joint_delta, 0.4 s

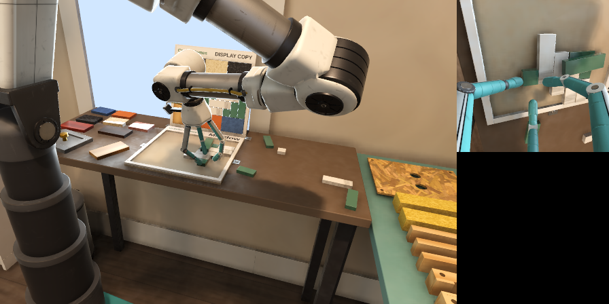R joints 37 59 -86 136 22 -83 109, 391 -208 36, 30 -7 -95, 85 -43 30, 37, tips 0 -25 199, 21 12 199, -21 13 199. Torso joints 460. Base. Camera -345 -524 477, 84 28 -47, 34 -94 5

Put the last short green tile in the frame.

R500556556522562524564533t500482500i515509500m485509500
